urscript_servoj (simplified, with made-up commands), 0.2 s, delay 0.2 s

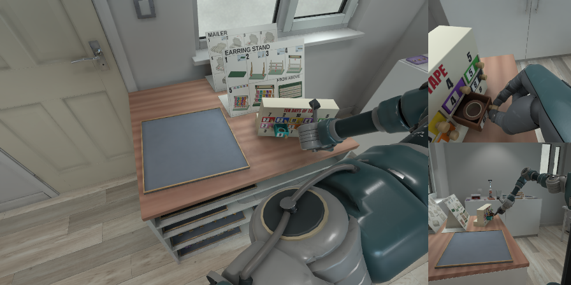R joints 53 118 -107 109 -154 61 11, 130 -712 886, 40 -51 -76, -79 -61 -1, 0, tips 16 36 124, 16 56 125, 7 45 63, -10 43 56, -22 42 51. Torso joints 701. Base. Head -50 48. Camera 101 -67 1421, 43 -51 -74, -77 -64 0
servoj([0.9250, 2.0564, -1.8710, 1.9080, -2.6814, 1.0591, 0.1899])
rq_move(255)
set_thumb([0.016, 0.036, 0.124])
set_index([0.016, 0.056, 0.125])
set_middle([0.007, 0.045, 0.063])
set_ring([-0.010, 0.043, 0.056])
set_little([-0.022, 0.042, 0.051])
set_torso([0.701])
set_base([0.000, 0.000, 0.0000])
set_head([-0.8720, 0.8330])

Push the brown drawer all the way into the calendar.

servoj([0.9224, 2.0657, -1.8767, 1.9228, -2.6895, 1.0621, 0.1982])
set_thumb([0.018, 0.057, 0.116])
set_index([0.020, 0.035, 0.116])
set_middle([0.007, 0.045, 0.062])
set_little([-0.021, 0.042, 0.051])
set_base([0.000, 0.000, -0.0001])
